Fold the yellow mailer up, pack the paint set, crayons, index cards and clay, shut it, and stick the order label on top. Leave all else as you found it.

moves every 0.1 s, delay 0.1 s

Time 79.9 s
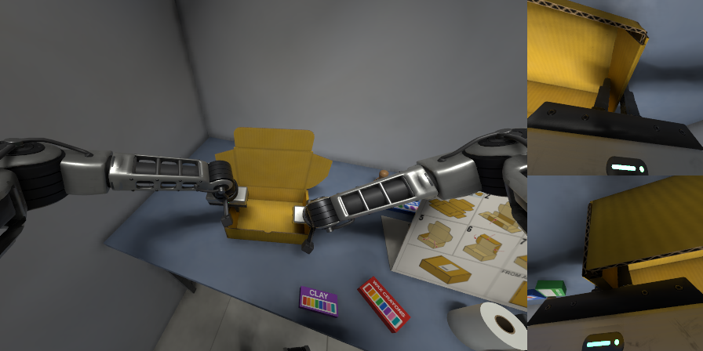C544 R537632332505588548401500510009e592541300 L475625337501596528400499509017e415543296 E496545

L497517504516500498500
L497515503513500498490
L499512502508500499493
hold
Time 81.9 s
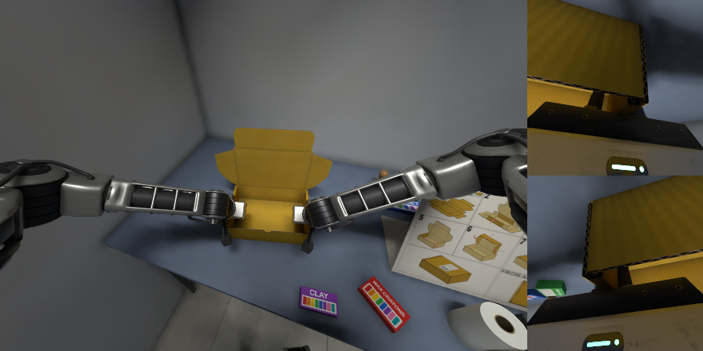C544 R537632332505588548401500510009e592541300 L475632339505587548400501509030e412549293 E496545

L494515502503499511500
L495515502503499509500
L499514502503499503500
L502511501503499496500
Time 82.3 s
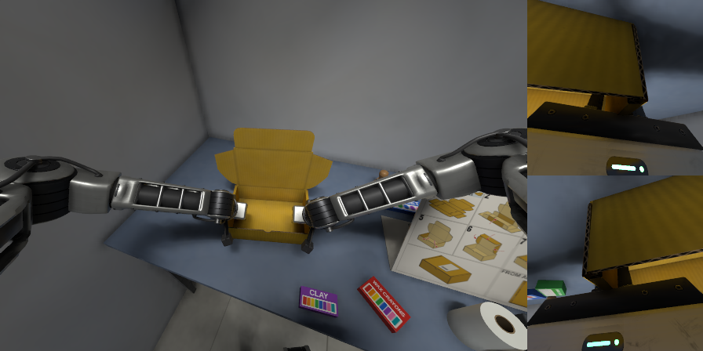C544 R537632332505588548401500510009e592541300 L473632339497587548401491510030e415549295 E496545

L505505500502499491493
L503490497501499493500e491494497
L501473493
L498464491
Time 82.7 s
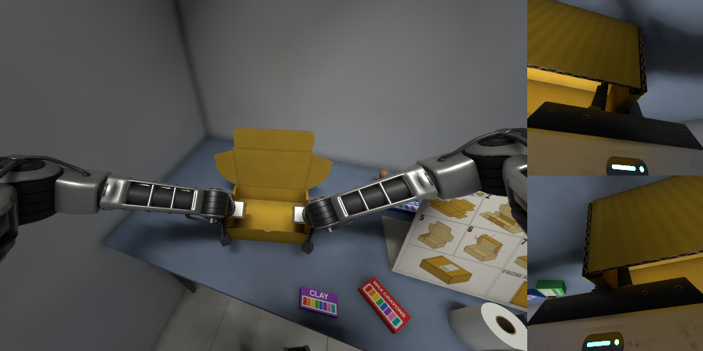C544 R537631332505588548401500510009e592541300 L475630337505588548400501510023e412547293 E496545

L498467488
L498471488
L498474489500499500477
L496483497497495495500
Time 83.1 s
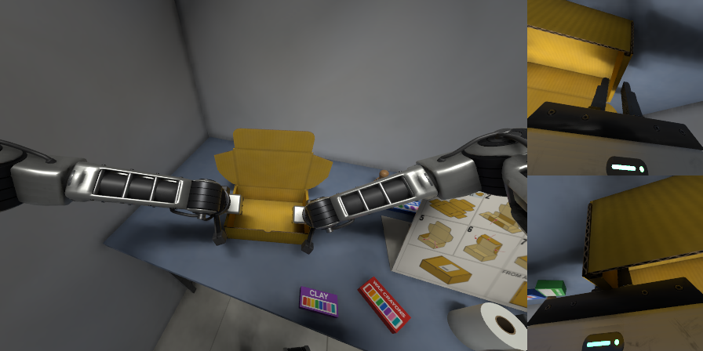C544 R537632332505588548401500510009e592541300 L474614332505587550400501509008e406540292 E496545

L493493505493490490500
L492498509492488487500
L492499510492489487500
L492499510492489487500
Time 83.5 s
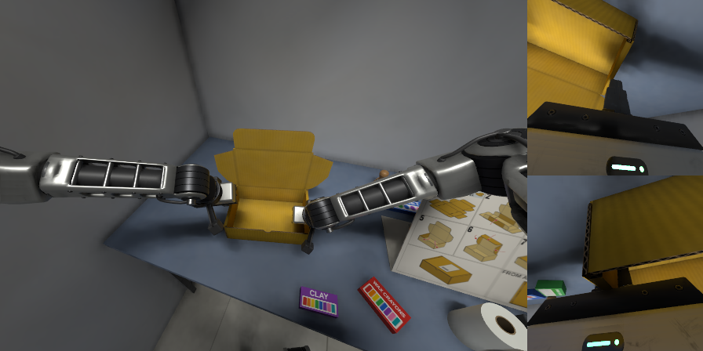C544 R537632332505588548401500510009e592541300 L471610333512590543401515494000e401538288 E496545

L491498509492488487500
L492498509492488487500
L492499509492489487500
L492499509492489487500
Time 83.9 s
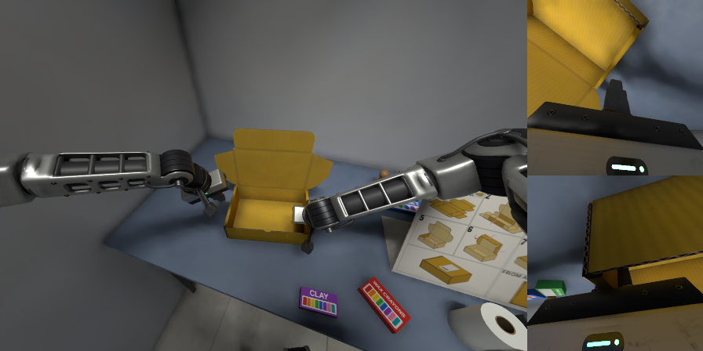C544 R537632332505588548401500510009e592541300 L468609337522591535409532475000e396538284 E496545

L492498509492488487500
L492498509492488487500
L492499509492489487500
L491499510492489487500
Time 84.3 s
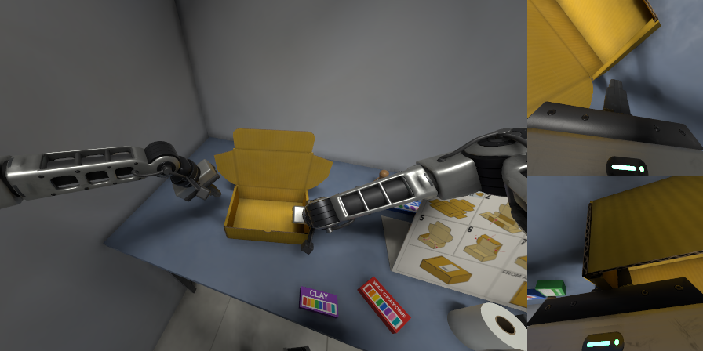C544 R537632332505588548401500510009e592541300 L464608340535589529423544455000e392539281 E496545

L492499509492489488500
L493498509492489488500
L494498510492489487500
L494499514493490487500
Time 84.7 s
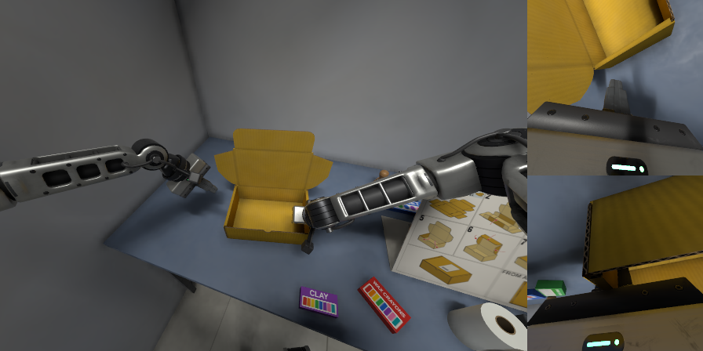C544 R537632332505588548401500510009e592541300 L461607344547585525440551438000e390542278 E496545

L494499520494494488500
L498500533497502491500
L503501544501509493500
L512501541502513492500
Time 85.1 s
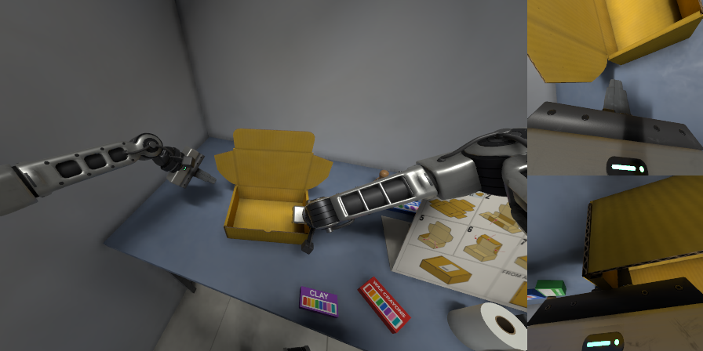C544 R537632332505588548401500510009e592541300 L460606355559578521451555432000e393546280 E496545

L518501532503515490500
L524500519503515489500
L527499507502514489500
L517498490502509492500
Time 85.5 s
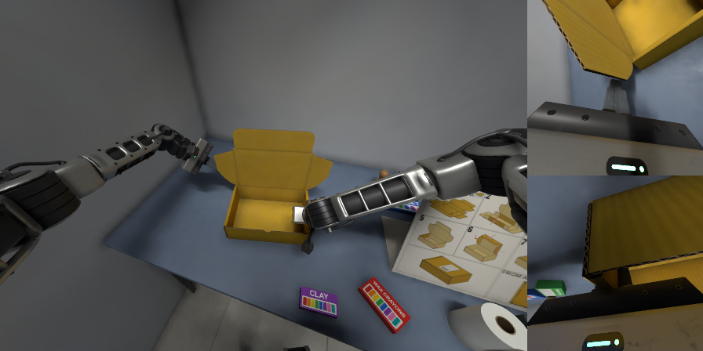C544 R537632332505588548401500510009e592541300 L468606366574567509447565445000e412553291 E496545

L503499475501503495500
L494500469501502497500
L496501470500503499500
R502508501 L503500475499501502500
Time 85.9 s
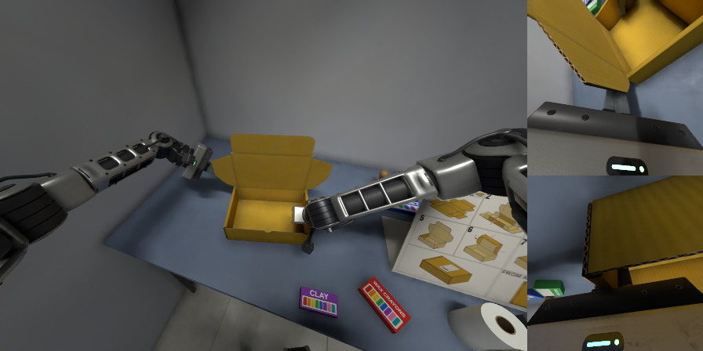C544 R537632332504588548400500508009e593541300 L470605356579561505448570451000e407556287 E496545

L509498478499498504500e481492489
L519494484499495506500e487486496
L525490491498492507500
L526491498498492507500
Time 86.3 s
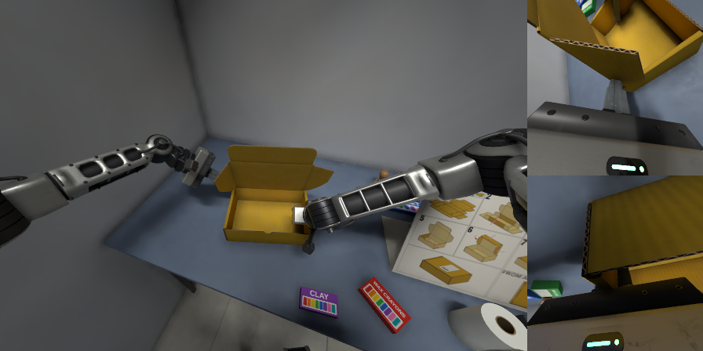C544 R537632332503588548400499507009e593541300 L474603349574567510447566447000e399553282 E496545

L526495500497493505500
L526498502497493504500
L527499503497493503500
R499508503502501496500 L532502507496491504500
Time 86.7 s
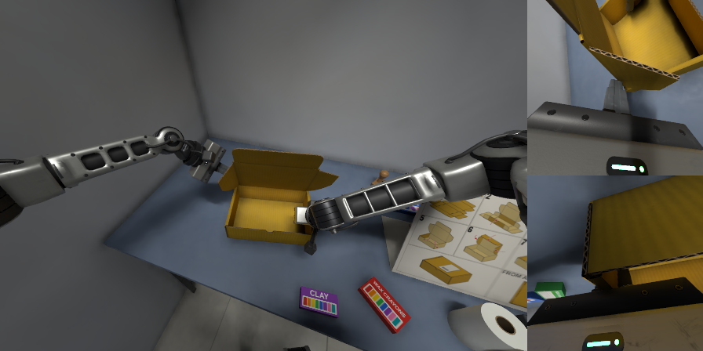C544 R538632332502588548401497510009e595541299 L479599352565573520450561439000e400547285 E496545

L536506512496490504500
L536513519496491503500
L534519522496493501500
L528518514497496499500
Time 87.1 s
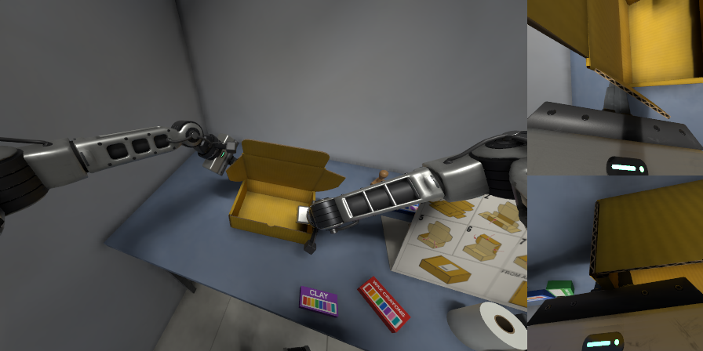C544 R541632332509588547401501517011e595541299 L486599362555579528456556429000e408542292 E496545

hold
hold
L520510491
L514506476497507499500
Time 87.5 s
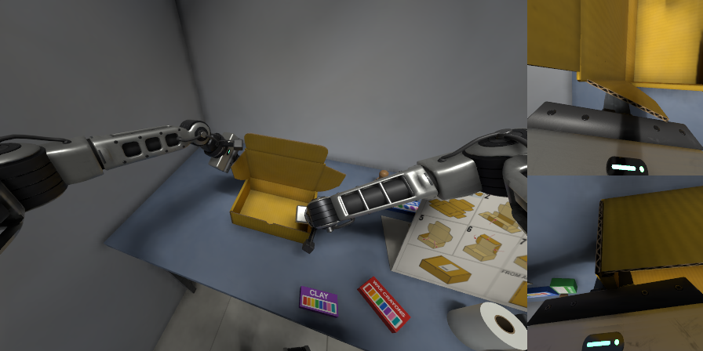C544 R542632332512588546402504518011e593541300 L487601365554579530459556428000e413543295 E496545

L505501458496512500500
L493501450495516502500
R492508504503499499513 L484505451494518504500
R499508504503502496500 L476506465495512506500
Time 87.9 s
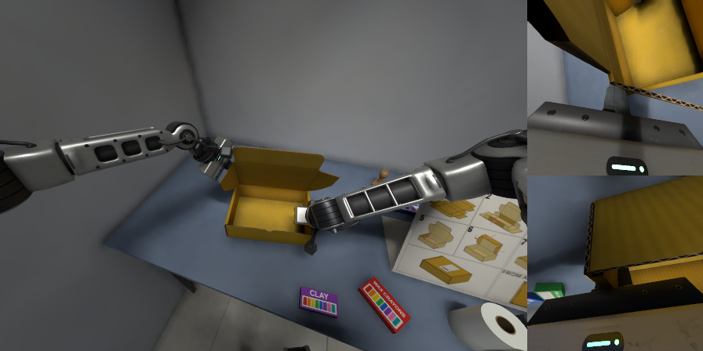C544 R537631331500588548400496507009e595541298 L482599351555581520447553434000e404541290 E496545

R502506503 L474504477496505507500
R505492499 L472503485497501507500e485489489
R506474495 L472502487498500507500
R501465491 L481501492498500505500
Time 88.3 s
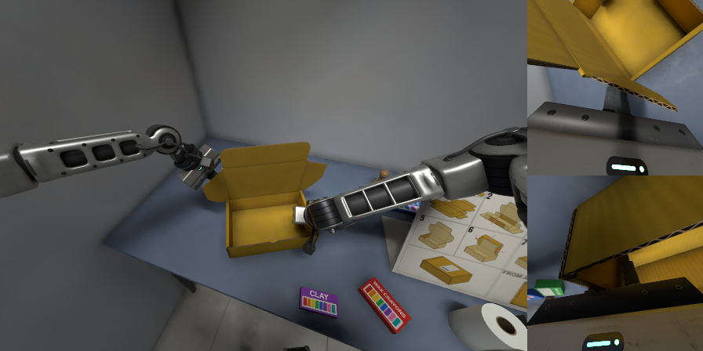C545 R537629331503587549400499509023e594540299 L470601341548587512437544436000e396539283 E496545

R499467487 L492500497
R499470487
R499472487e503482499
R499482492e501487500
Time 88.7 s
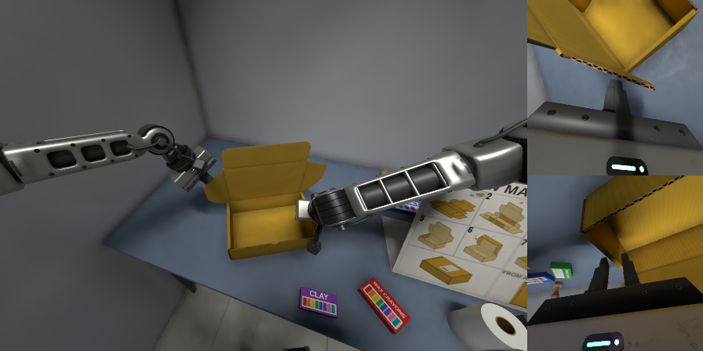C544 R537616326504587550400499510023e597533297 L467601339546588511436542435000e393537282 E496545

R500494497
hold
hold
hold
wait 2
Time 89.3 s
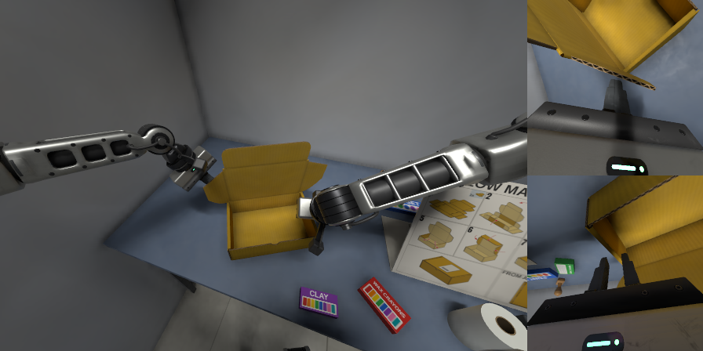C544 R536611324505587550401500510023e598530297 L467601339546588511436541435000e393537282 E496545

L500500499
hold
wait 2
R501491496500498500500
R502484491500495500500
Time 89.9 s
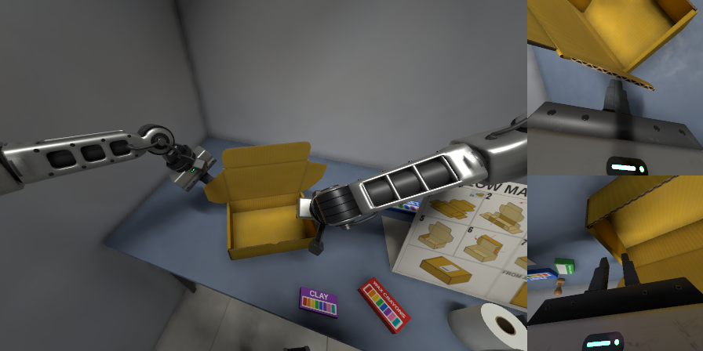C544 R536611324505587550401500510023e598530297 L467601339546588511436541435000e393537282 E496545

R504492485500491500500
R506506479500488500500
R507512476500486500500e518511485
R506514478500487500500e519517482
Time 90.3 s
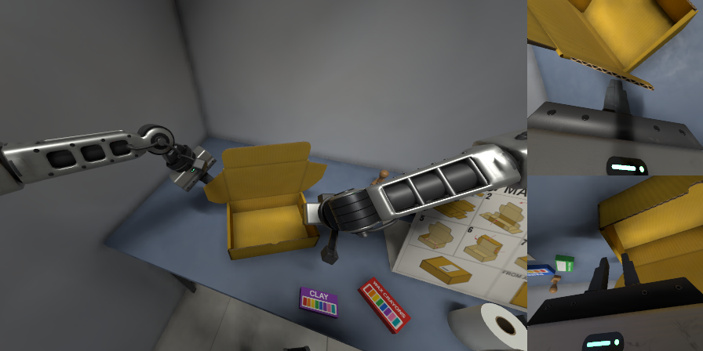C544 R538609318499587550400500498023e603528293 L467601339546588511436542435000e393537282 E496545

R503518492500492500500e514523486
R499522507500497500500e503521496
R498521511 L499503499501499496500
R498514508500500500476 L497503499503498492500
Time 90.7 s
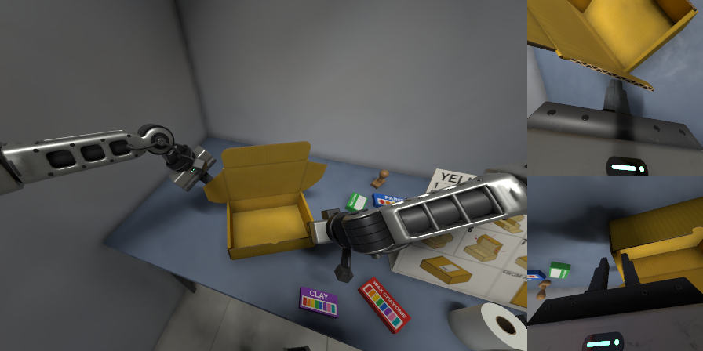C544 R539616314492587549401500485023e608536288 L467600339546588511436541435000e393537282 E496545

R499507504 L496504497503498491500
L497504497503498491500
L497504498503498491500
R500502500 L497504498503498490500
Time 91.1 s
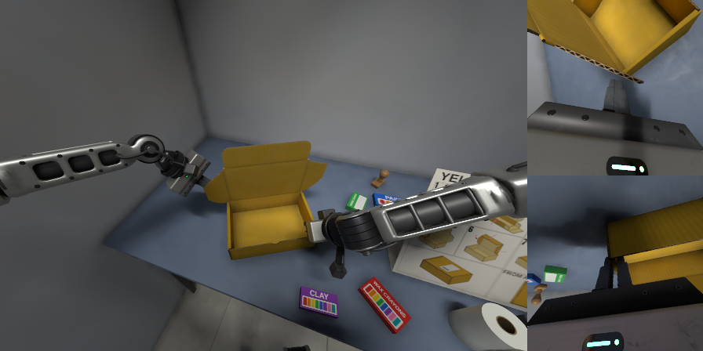C544 R539619316492587549401500485008e607538289 L466602338556581516444551436000e389541276 E496545

R500506500 L496504498503498490500
R500510500 L497503498503498491500
R501511500 L497503498502498491500
L497504497502498491500
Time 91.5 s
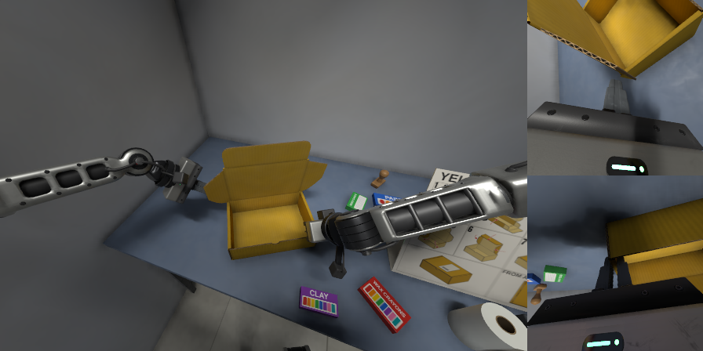C544 R539620316493586550401500485008e607538290 L464603337566572522454562437000e385545271 E496545

L501504492502501492500
L507502486502503493500
L514499483501501497500
L518497482499497502500e497489500
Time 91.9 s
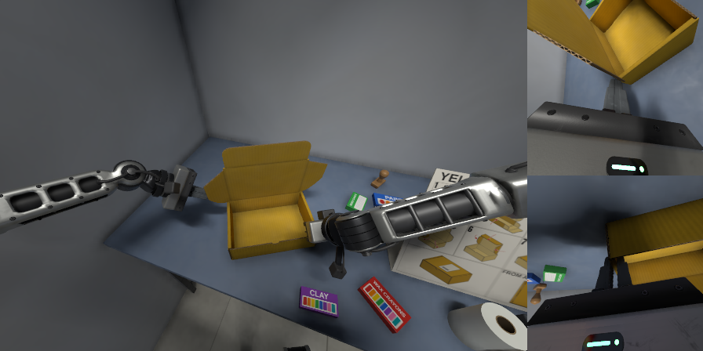C544 R539620316492586550401500484008e607538290 L465604333575563523461569439000e383549265 E496545

L513497488e498488502
hold
L502501500
hold
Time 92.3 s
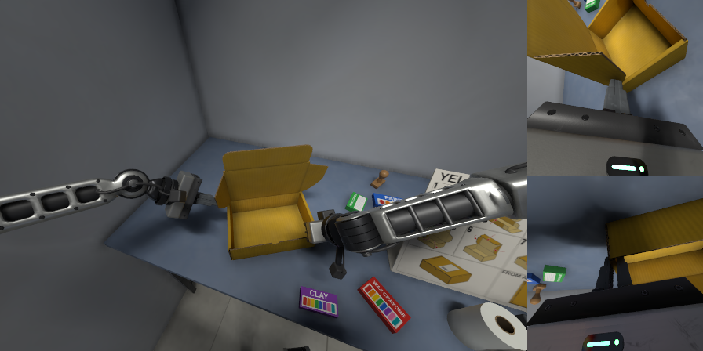C544 R539620316492586550401500484008e607539290 L469604328573564525462568437000e382546265 E496545

L504500501
L515497500498497504500
L526493500497493507500
L526491505497491506500
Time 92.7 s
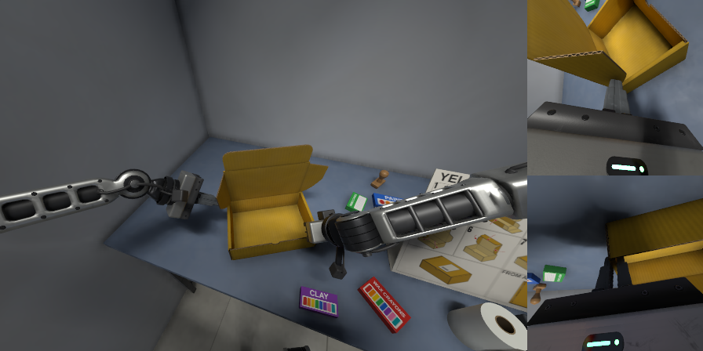C544 R539620316492586550401500484008e607539289 L471603328571566526461566436000e383545267 E496545

L518493509497490505500
L513495512497490504500
L514495515498491504500
L515497525498489504500
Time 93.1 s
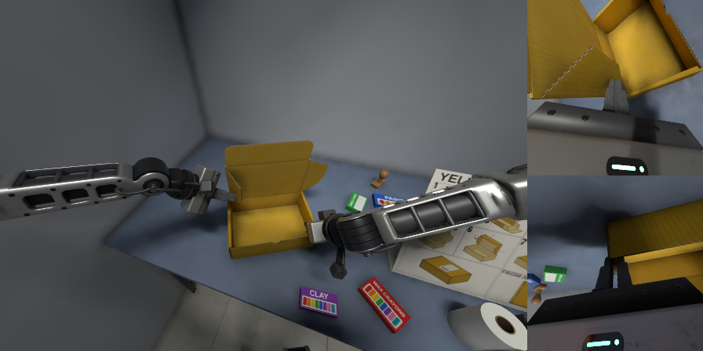C544 R539620316492586551401500485008e607539289 L479600331560573532466560428000e388541275 E496545

L514500536497487505500
L511508541497488504500
L508512539498491502500
L504510525499494501500
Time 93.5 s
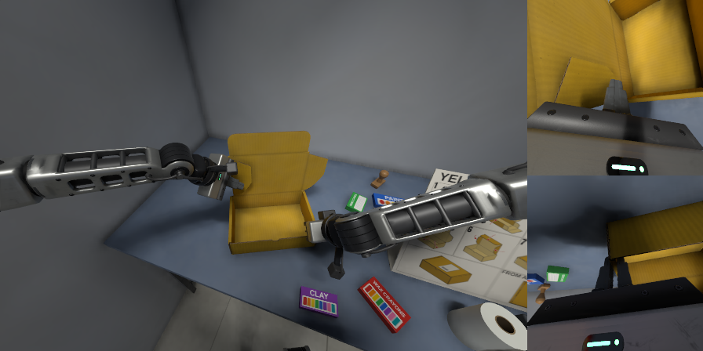C544 R539620317494586551401500488009e607539290 L484601343549578538475555421000e398542285 E496545

L502505511
hold
L501502500500501500500
L499497482499505501500e490493494
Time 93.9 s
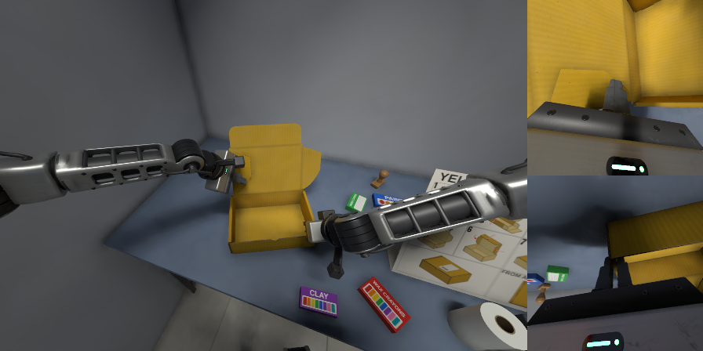C544 R539620317494586551401500488009e606539290 L485603349546579540478554419000e401543288 E496545

L496492462499510502500e481489487
L485494455498513503500e475488480
L477498457496514505500
L474501466495510506500
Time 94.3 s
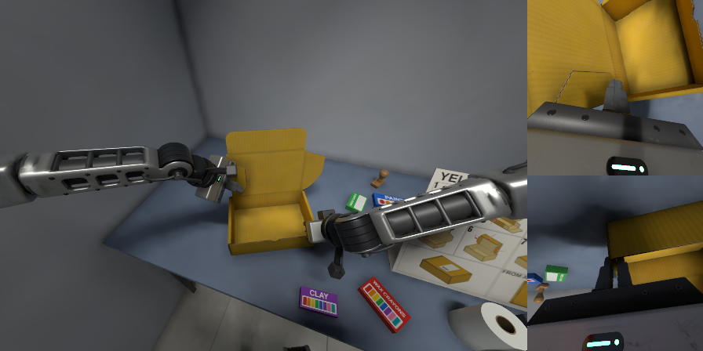C544 R539620317493585551401500486009e607539290 L482600335549580534467553422000e394539283 E496545

R501510499497499500513 L474502475496504506500
L474503480496501507500
R500506498 L476502482496500506500
R501482489 L486500488498500504500
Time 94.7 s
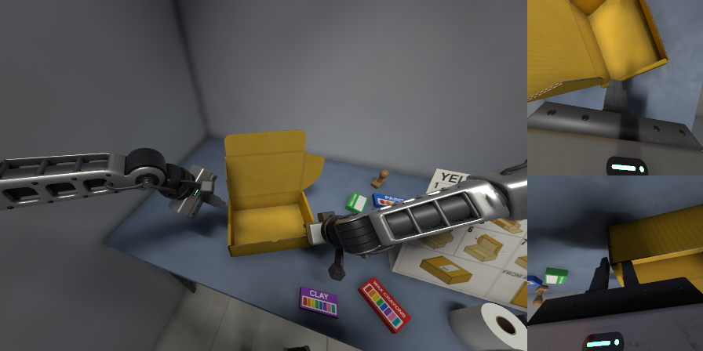C544 R539621316493586550401500486022e606540290 L472600324545585526457546422000e386536274 E496545

R503466480 L495500495
R503475485
R501491495 L500501501499500500500
hold
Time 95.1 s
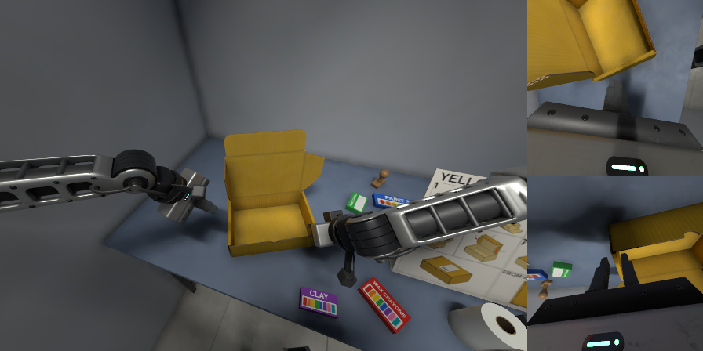C544 R540613311492587549401500485022e610536287 L467600320541588523455542421000e384535271 E496545

hold
hold
hold
L500501500
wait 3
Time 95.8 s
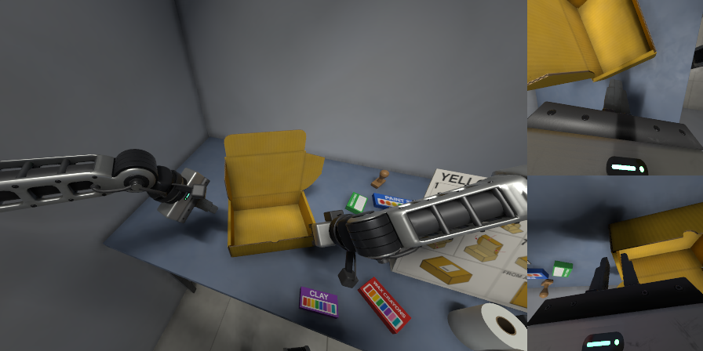C544 R540612310493587549401500485022e610536286 L467601320541588523455541421000e384535271 E496545

R503487514501504500540 L487501493500506506524
R506475526501508499540 L474503485500511511500
R511480522501512499540 L469503482499513513500
R517492511501516499519 L469503483499513514500
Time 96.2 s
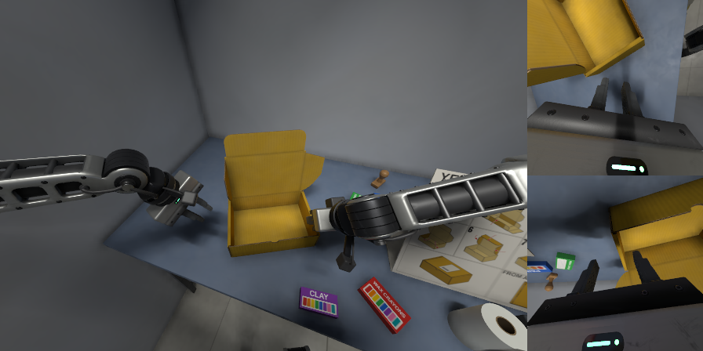C544 R542606317497586551400501493073e610532286 L460601316534592519443536426024e382534269 E496545

R521499506501518498500 L470503483499513515500
R521500506501518498500 L470503483499513514500e494492490
R521500510502518498500 L470503483499512514500e493492489
R521500514502518498500 L470503483499512514500
